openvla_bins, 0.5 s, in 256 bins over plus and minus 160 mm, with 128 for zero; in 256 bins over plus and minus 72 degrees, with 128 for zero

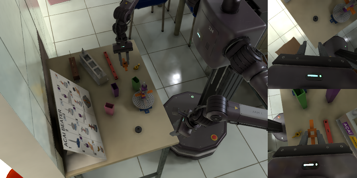R -54 -153 1527, 11 89 44, -98 18 -13, 29. L 181 179 1159, -40 37 84, 38 -76 52, 40. Base. Camera 1240, 0 -56 -83

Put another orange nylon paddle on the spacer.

157 143 56 128 157 171 0 128 128 128 128 128 128 94 128 128 128
